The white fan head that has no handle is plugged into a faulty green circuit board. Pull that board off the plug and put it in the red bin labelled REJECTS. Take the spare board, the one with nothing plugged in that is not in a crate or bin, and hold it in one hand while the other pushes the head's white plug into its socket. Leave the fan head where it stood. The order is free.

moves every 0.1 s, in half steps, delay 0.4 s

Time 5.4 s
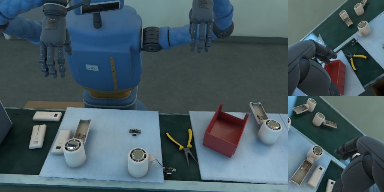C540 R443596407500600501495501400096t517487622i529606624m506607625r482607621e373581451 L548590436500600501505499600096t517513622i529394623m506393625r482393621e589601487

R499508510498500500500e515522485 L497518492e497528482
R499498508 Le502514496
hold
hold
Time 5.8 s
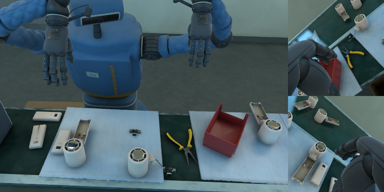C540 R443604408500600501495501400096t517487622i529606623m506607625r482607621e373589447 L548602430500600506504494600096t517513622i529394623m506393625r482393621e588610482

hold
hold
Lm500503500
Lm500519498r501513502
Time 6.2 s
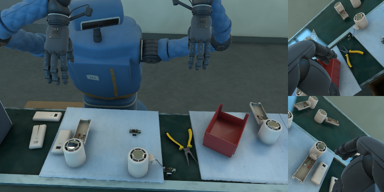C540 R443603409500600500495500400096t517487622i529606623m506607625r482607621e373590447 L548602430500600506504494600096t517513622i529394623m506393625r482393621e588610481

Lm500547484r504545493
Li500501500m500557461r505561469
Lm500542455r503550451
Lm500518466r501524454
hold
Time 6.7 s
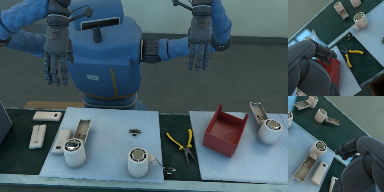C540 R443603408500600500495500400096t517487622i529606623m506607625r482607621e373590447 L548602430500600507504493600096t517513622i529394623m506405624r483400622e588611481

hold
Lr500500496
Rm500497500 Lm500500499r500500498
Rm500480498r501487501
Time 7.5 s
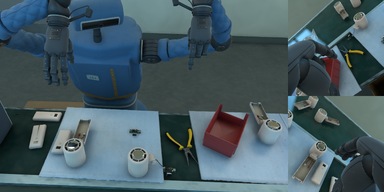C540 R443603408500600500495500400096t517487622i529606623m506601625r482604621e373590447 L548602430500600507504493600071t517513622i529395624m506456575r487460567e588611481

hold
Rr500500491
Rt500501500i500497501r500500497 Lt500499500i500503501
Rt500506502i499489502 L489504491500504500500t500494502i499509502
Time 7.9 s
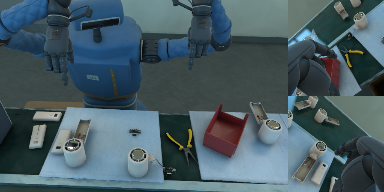C540 R443603408500600500495500400071t517487622i529605624m506544580r487541578e373590447 L548602430500600507504493600071t517513622i529395624m506456575r487460567e588611481

Rt500512502i498484499 L480510473498508500500e499512482
Rt500514501i499486497 L467518452498514500500t500493502e494516464
Rt500510500i499489492 L456526435498520500500i500502500e489516457
Rt500508495i499489486 L451530425498522500500t500497500e487510461
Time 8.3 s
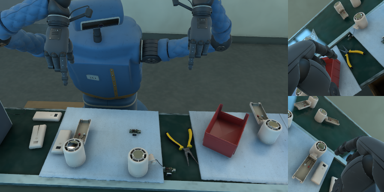C540 R443603408500600500495500400068t517488622i529601625m506544575r487541567e373590447 L548602429500600507506493600068t517512622i529398624m506456575r487460567e588611481

Rt500511488i499489488 L449530423498524500500t500498500i500502500
Rt500512485i499490492 L447530423496524500500t500501500i500499500
Rt500510488i499490498 L449532421496524502500t500499500i500502500
Rt500510493i499489499 L449532421496524502500t500491501i500508501m500500498r500500498
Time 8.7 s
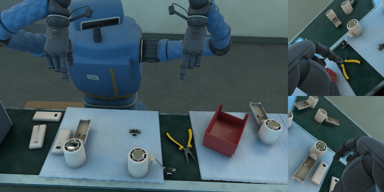C540 R443603408500600500495500400043t517503623i527582617m506544575r487540567e373590447 L539608415501600506519494598058t517505624i528404625m506456575r487460567e585612472

Rt500510498i499488500 L447530421496524502500t500484502i499516501m500500497r500500497
Rt500511499i499495499 L447530421496524500500t499503499i500497499m500500499r500500499
Rt500509500i500496500 L449530421496524500500t500506499i501492499m500500502r500500502e461508452
Rt500507500 L449530421496524502500e459506453
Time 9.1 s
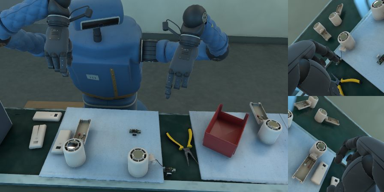C540 R443603408500600500495500400022t517517608i526569609m506544575r487540567e373590447 L528615397501600504537496593054t517502624i528407626m506456574r487460566e579613461

Rt500499500i500499500 L449530421498524502500t500503499
Rt500500498i499493497m500500498r500500498 L449530423496524500500
Rt500499500i500499500m500500499r500499500 L449532423496524500500
Rt500503500r500500501 L454526431496520500500
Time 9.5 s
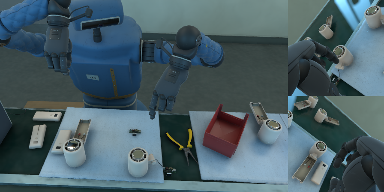C540 R443603408500600500495500400007t517529608i525562609m506544575r487540567e373590447 L517622379500600502554498584055t517502624i528405625m506456575r487460567e570613449

Rt500501500i500502501r500500501 L460522442496516500500
Rt501506498i500495498m500500498r500501498 L469514458496514500500
Rt500502500i500501500m500500501r500500499 L478510471498510500500
Rm500500501r500500501 L487504485
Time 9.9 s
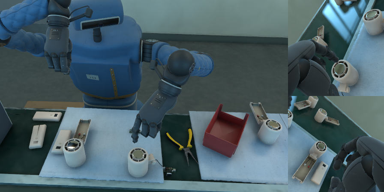C540 R443604408500600500495500400006t517529607i525559608m506544574r487540566e373590447 L506629362500600501568499573056t517503624i528404625m506456575r487460567e556615437

Rr500500501
Rr500500501 L498498502
hold
hold
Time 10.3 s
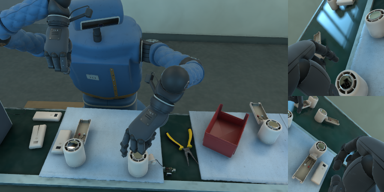C540 R443603408500600500495500400003t518532607i525559608m506543575r487540566e373590447 L501632355500600500573500568056t517503624i528404625m506456575r487460567e547616433

hold
hold
R496498504 L496496504
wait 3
L500516502500502500500
L500534502e516520501
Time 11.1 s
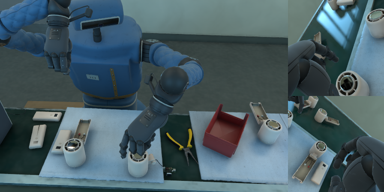C540 R442603409500600500495500400004t517532607i525561609m506544575r487540567e373590447 L501632355500600500573500568056t517503624i528404625m506456575r487460567e547616433

L500546500e520526503
L498546502e518528501
L498538504
L500524502
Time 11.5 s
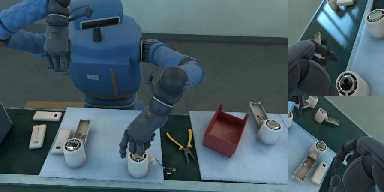C540 R442603409500600500495500400004t517532607i525561609m506544575r487540567e373590447 L501635355500600500574500568056t517503624i528404625m506456575r487460567e549617433

L498512502
hold
hold
L498498502
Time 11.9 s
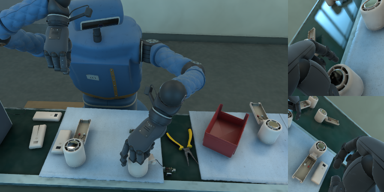C540 R442603409500600500495500400004t517532607i525561609m506544575r487540567e373590447 L502644354500600500574500568056t517503624i528404625m506456575r487460567e552622433

Lt500497500i500502500
Lt500493498i499507497
Lt500489493i499511492
Lt500488487i499512488
Lt500490491i499507495
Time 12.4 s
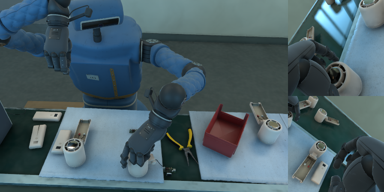C540 R442603409500600500495500400004t517532607i525561609m506544575r487540567e373590447 L501645354500600500574500568056t517503624i528405625m506456575r487460567e552622433

Lt501495501i500505502m500500498r500500498
Lt501491505i499511503m500500497r500500497
Lt501487503i499516500
Lt501485500m500500497r500500497
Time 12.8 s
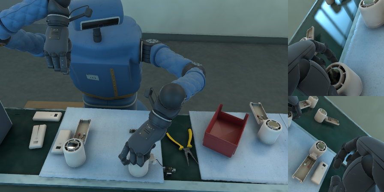C540 R442603409500600500495500400004t517532607i525561609m506544575r487540567e373590447 L501645354500600500574500568037t517490614i527417615m506456575r487460567e552622433

Lt501484497i499514496m500500497r500500497
Lm500500497r500500497
Lt502485497m500500497r500500497
Lt503485498m500500497r500500497
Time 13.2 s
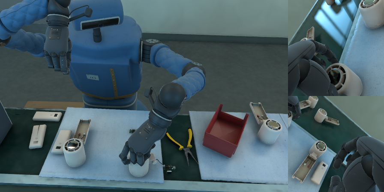C540 R442603409500600500495500400004t517532607i525561609m506544575r487540567e373590447 L501645354500600500574500568036t516490618i527419619m506456572r487460564e552622433

hold
L498496502t503486498m500500497r500499497
L498478502
L498456504
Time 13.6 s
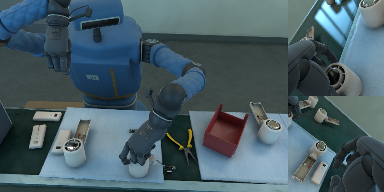C540 R442603409500600500495500400004t517532607i525561609m506544575r487540567e373590447 L501645354500600500574500568035t516489618i527418618m506456568r487460560e552622433

L497440510500494500500i499514498m500499498r500499499
L497440514500486500500
L495460522500476500500
L496486530500468500500
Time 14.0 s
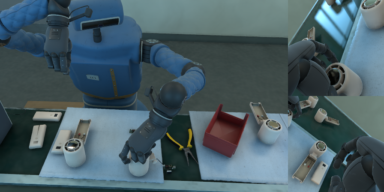C540 R442603408500600500495500400004t517532607i525561609m506544575r487540567e373590447 L501640354500600500574500567036t516489618i527418618m506456565r487459557e551620433

L496498532500464500500e538494524
L496498532500464500500e531490522
L494496534500464500500
L496498532500464500500
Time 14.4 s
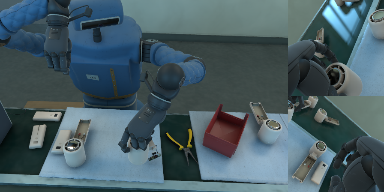C540 R442603409500600500495500400004t517532607i525561609m506544575r487540567e373590447 L501632359500600500561500579036t516489617i527418618m506455564r487458557e553616436

L496498532500464500500
L494498532502464500500
L494498532502464500500
L494498532500464500500
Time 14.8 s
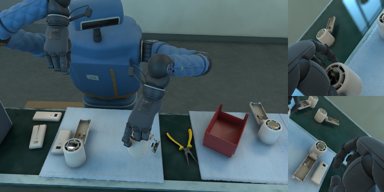C540 R442603409500600500495500400004t517532607i525561609m506544575r487540567e373590447 L501632365500600499537501593036t516489617i527418618m506455564r487458557e559613440

L496498532500464500500e502488506
L496496532500464500500e499482508
L494496532500466500500
L494498530502466498500
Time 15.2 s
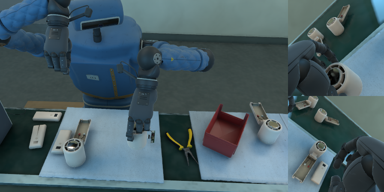C540 R442603409500600500495500400004t517532607i525561609m506544575r487540567e373590447 L500632372500600500510500600036t516489617i527418618m506455564r487458557e560610442

L494498530502464498500
L494498532500464500500
L496498532500464500500
L494498532500464500500
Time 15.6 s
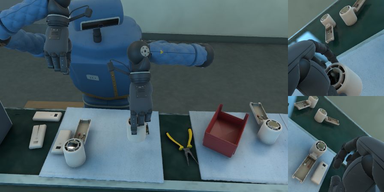C540 R442603409500600500495500400004t517532607i525561609m506544575r487540567e373590447 L499632379500600500482500598036t516489617i527418618m506455564r487458557e558606443

L494498532500464500500
L496498532502464500500e482482499
L494498532502464498500e482474505
L494496532500466498500e483470509
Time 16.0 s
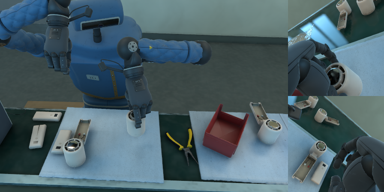C540 R442603409500600500495500400004t517532607i525561609m506544575r487540567e373590447 L498632386500600500456500590036t516489617i527418618m506455564r487458557e555603442

L494498530500466500500e483472509
L496498532500464500500e481472509
L496498532500464500500e482478507
L496498532502464500500e485478509
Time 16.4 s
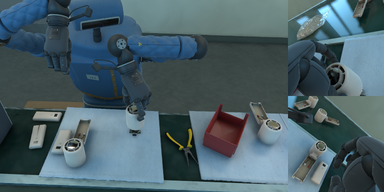C540 R442603409500600500495500400004t517532607i525561609m506544575r487540567e373590447 L498632392500600500433500574036t516489617i527418618m506455564r487458557e550597443

L496498530502464500500e481472513
L494506528500468500500e483474513
L493538518500482500500e496500498
L492564506500500500500e509522485
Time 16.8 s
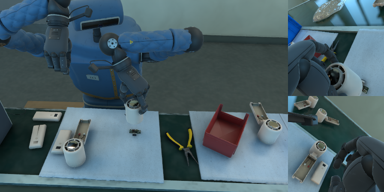C540 R442603409500600500495500400004t517532607i525561609m506544575r487540567e373590447 L497632399500600500415500553036t516489617i527418618m506455564r487458557e545590445

L490550497502518500500
L484514493500530500500
L479498491500536500500t504486498r500499500
L477498491500536500500
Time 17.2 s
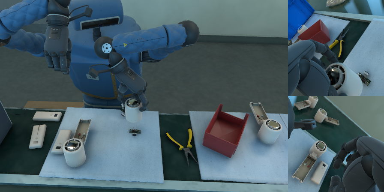C540 R442603408500600500495500400004t517532607i525561609m506544575r487540567e373590447 L496640403500600500409500541036t516489617i527418618m506455564r487458557e542589446

L477500491500536500500
L478500493500536500500
L478500495498536500500
L478502497498536500500e518508503
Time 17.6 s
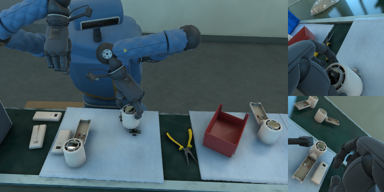C540 R442603409500600500495500400004t517532607i525561609m506544575r487540567e373590447 L492643401500600501422500562036t518489617i527418618m506455564r486457557e544591445

L478502497500536500500t501486498i499515497
L478502499500536500500
L476504500500536502500
L476504502500536502500
